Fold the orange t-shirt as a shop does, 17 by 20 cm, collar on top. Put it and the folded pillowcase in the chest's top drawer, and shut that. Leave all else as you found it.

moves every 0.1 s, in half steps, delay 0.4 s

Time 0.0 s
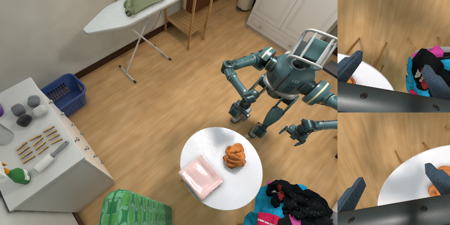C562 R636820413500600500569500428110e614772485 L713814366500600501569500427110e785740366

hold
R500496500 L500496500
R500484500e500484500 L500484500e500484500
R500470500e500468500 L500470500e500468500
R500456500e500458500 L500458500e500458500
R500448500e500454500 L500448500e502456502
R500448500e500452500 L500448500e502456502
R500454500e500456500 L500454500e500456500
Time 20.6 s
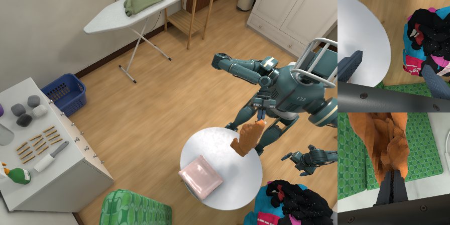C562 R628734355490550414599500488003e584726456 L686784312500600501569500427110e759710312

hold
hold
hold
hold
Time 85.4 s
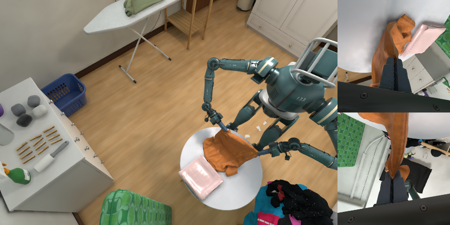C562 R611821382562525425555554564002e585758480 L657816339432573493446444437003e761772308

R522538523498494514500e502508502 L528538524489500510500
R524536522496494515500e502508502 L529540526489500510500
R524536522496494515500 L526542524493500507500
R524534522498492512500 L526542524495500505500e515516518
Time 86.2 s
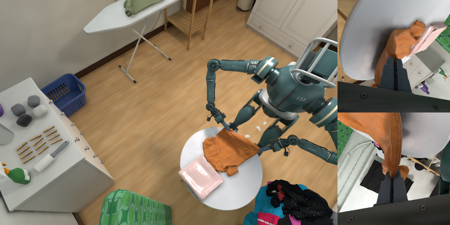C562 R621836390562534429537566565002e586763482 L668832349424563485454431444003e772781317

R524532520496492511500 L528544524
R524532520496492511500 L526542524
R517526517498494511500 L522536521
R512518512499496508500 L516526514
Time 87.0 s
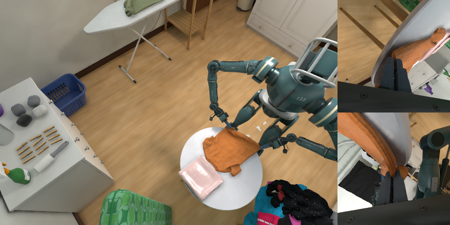C562 R631850400562542434518574565002e588769483 L680851359423562484455429445003e777788325

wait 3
R498500500 L500500498 B499500500
R498500498 L497500496 B498500500
R495500495 L495500495 B497499500
R494500491 L494500491 B495499500
R492500489 L492500487 B493498500
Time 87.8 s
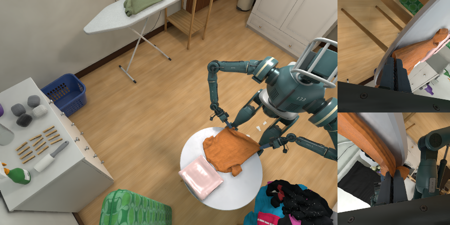C562 R632851400562543435517574565002e588769484 L680852359423562484455430445003e777789326

R490500485 L492500485 B491498500
R487500484 L489500484 B490498500
R487500480 L487500480 B489498500
R484500478 L486500478 B488497500
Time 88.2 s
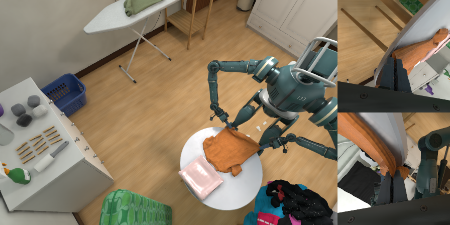C562 R632851400562543435518574565002e589770484 L680852359423562484455430445003e778789327

R484500478 L484500478 B486497500
R482500477 L484500476 B485497500
R482500475 L482500475 B484497500
R481500473 L481500473 B484497500
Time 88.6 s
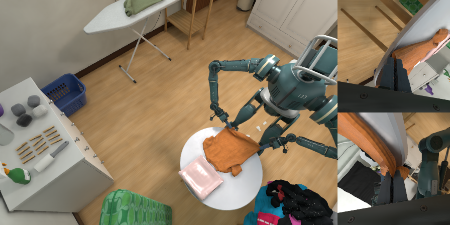C562 R631851400562543435517574565002e591770485 L680852359423562484455429445003e779788329

R482500475 L481498473 B484497500
R481500473 L483500472e485492484 B484496500
R481500473 L481500473e485492484 B484496500
R482500475 L481500473 B484497500
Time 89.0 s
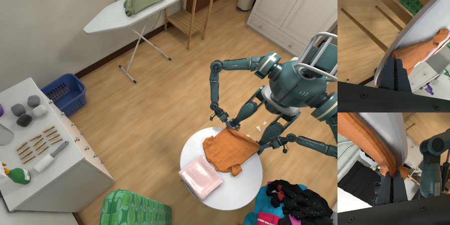C562 R631851400562543435517574565002e594771486 L680852359423562484455430445003e781787332

R482500475 L484500476 B485497500
R484500474 L484500476 B486497500
R482500479 L484500478 B487497500
R485500480 L484500478 B487497500
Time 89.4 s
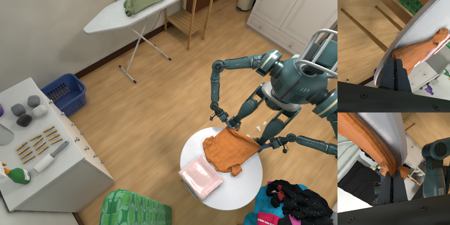C562 R631851400562543435517574565002e597771487 L680852359423562484455429445003e782786336

R487500482 L487500480 B489498500
R490500485 L490500485 B490498500
R490502487 L492500487 B492498500
R492502489 L494500489 B494498500
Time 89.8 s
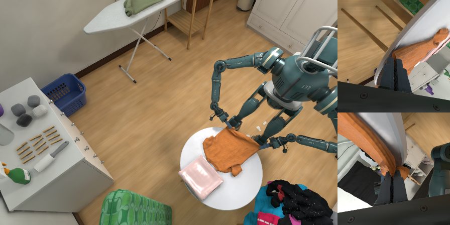C562 R631851400562543435517574565002e600772487 L680852359423562484455430445003e783786339

R495500493 L495500493 B496499500
B497500500
R500500498 L500500498
hold
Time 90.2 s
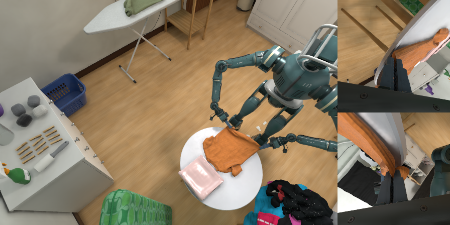C562 R631851400562543435517574565002e603772488 L680852360423561484455429445003e785785342

hold
hold
R500500502
Re497494496
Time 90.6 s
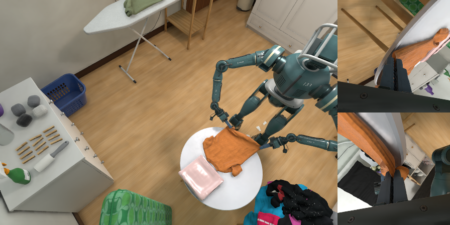C562 R632851400562543435517574565002e604773488 L681852360423561484455429445003e785785343

hold
hold
hold
hold
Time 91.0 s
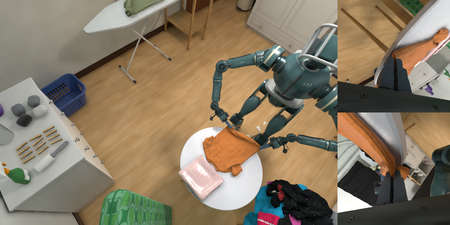C562 R632851400562543435517574565002e604773488 L680852360423562484455429445003e785785343

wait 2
R500498500e498500502 L500498500e502502498
Re497502505 Le501506496
Re495506509 Le503508493
Re493508509 Le505512493
Re493508509 Le505514493
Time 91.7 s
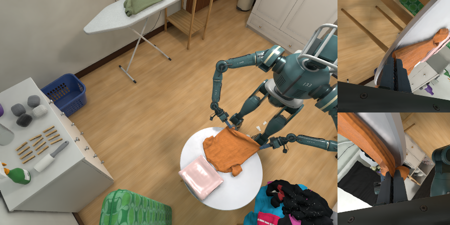C562 R632851400562543435517574565002e603772487 L680852360423562484455429445003e785785343

Re494510511 Le505516491
Re494510513 Le505518491
Re494512513 Le507520491
R500498500e494512513 L500498498e507520491
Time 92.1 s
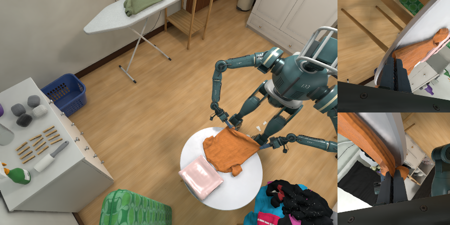C562 R632851400562543435517574565002e602773489 L681852360423562484455430445003e785787342

Re494514513 Le507522491
Re496514513 Le505522493
Re496514513 Le505522493
R500500500e498514511 Le505520493
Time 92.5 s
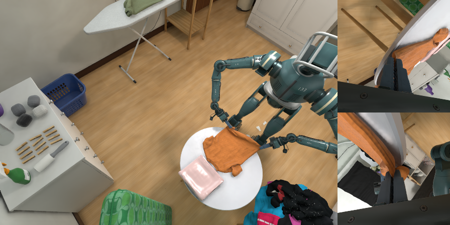C562 R632851401562543435517574565002e601775491 L680852360423562484455430445003e786791340

Re498514511 Le503520495
Re499512508 L500500498e504516497
Re499510506 Le502514498
R500502500e499508504 Le502512498
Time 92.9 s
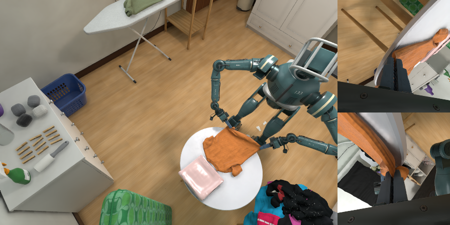C562 R632851401562543435517574565002e600778494 L681852360423562484455430445003e788795338

L500502500
hold
hold
hold
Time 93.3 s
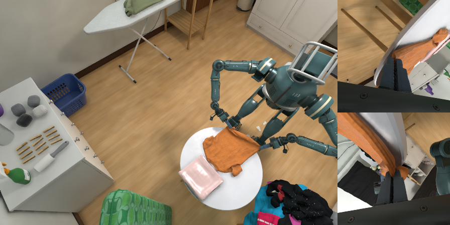C562 R632851401562543435517574565002e600781496 L680852360423562484455430445003e788799337

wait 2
R500502502498496500500
R503502506498490502500
R503502508496482503500
R504502510496478503500
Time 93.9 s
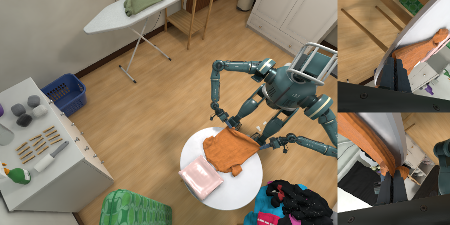C562 R632851400562543435517574565002e600781496 L680852360423562484455430445003e788800337

R506504509496476503500
R506504511494476503500
R506504511494476503500
R506504511496478503500
